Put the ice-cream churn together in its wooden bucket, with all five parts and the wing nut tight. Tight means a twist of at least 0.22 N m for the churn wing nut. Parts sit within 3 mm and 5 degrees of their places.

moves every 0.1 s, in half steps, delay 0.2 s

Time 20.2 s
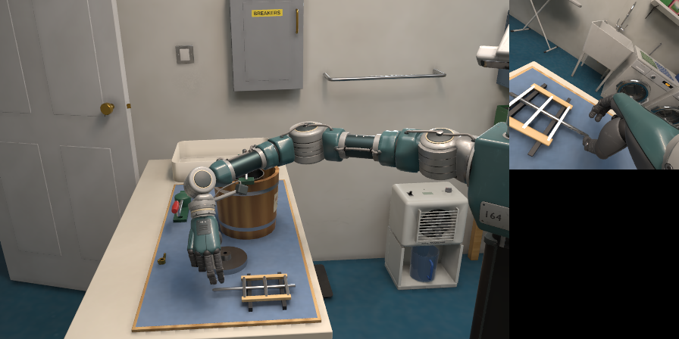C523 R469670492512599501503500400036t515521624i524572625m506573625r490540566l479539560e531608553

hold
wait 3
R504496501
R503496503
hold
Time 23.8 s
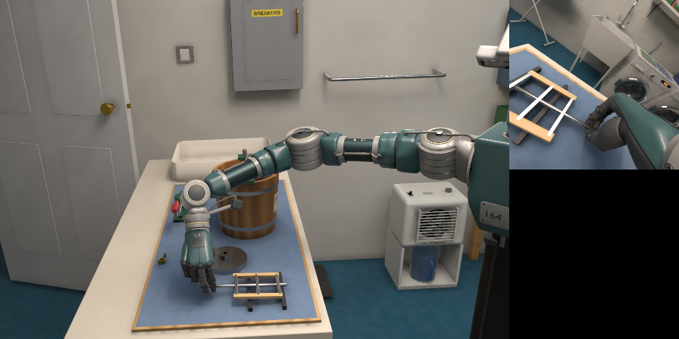C523 R463677492505600500503500400004t515534624i524553626m507554625r490540559l479539553e529610550

R527440500497500538500r499501499l500501499
R531442501497500538500
R535446500497500538500
R538446496497496538500r500502499l500501499
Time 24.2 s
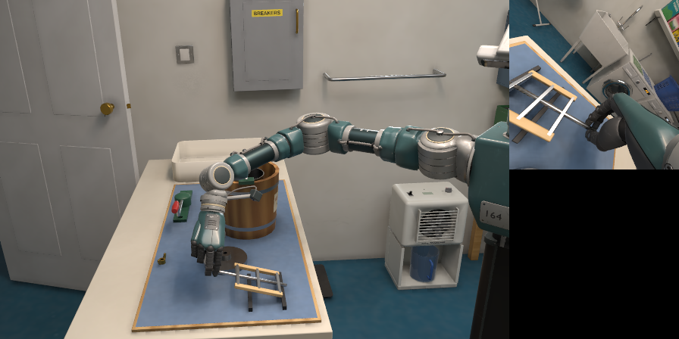C523 R466665493479598500503500400004t515534624i524553626m507554625r490541557l479541552e538604563

R541452491498492536500
R542456485498486536500
R543460483496482534500e538494531
R545462484497480532500
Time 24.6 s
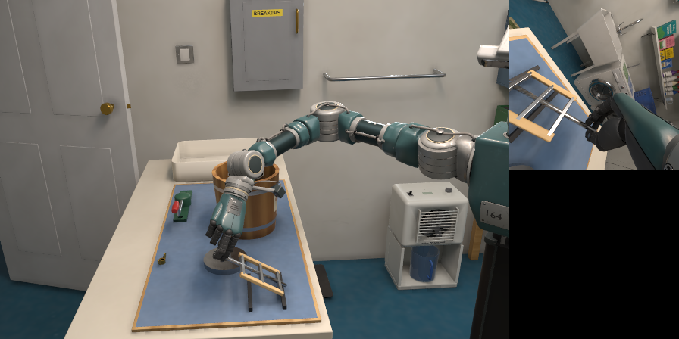C523 R472654492454589498505500400004t515534624i524553626m507554625r490543556l478542551e548599574

R546466486495478532500
R548470486493476531500
R549472491493476529500
R549476493492476527500
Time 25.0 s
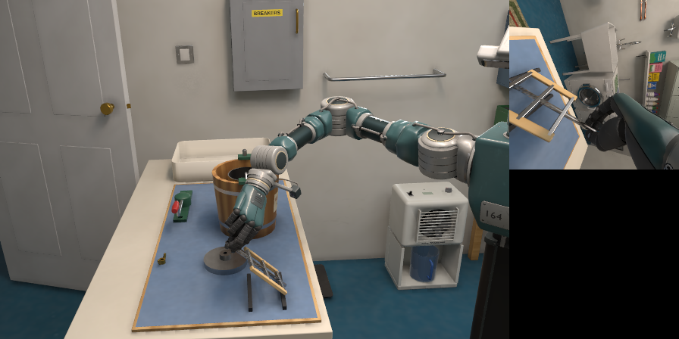C523 R480646488435575488519500402004t515534624i524553626m507554625r490543556l478542551e556597580

R548480497492474527500
R547482500490474526500
R546484504488472526500
R546486506488472526500
